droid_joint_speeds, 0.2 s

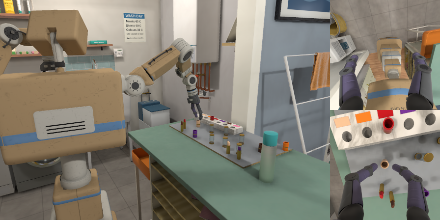R joints -5 123 -37 93 -46 16 -83, 215 -715 76, -1 -25 -97, -100 2 0, 34, tips 0 -26 146, 0 25 147. L joints 144 -12 -128 64 -74 67 -113, 404 70 285, 0 0 -100, 0 -100 0, 126, tips 0 75 146, 0 -74 147. Torso joints 479. Base. Camera -961 -63 501, 90 -34 -27, -36 -93 -2

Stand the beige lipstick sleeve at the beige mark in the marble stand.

[-0.13, -0.19, 0.03, -0.02, 0.08, -0.18, 0.02, 0.75, 0.000, 0.012, 0.000, 0.000, -0.012, 0.000, 0.00, 0.01, 0.00, 0.01, 0.00, 0.00, 0.00, 0.00, 0.000, 0.000, 0.000, 0.000, 0.000, 0.000, 0.000, 0.000, 0.000, 0.00]
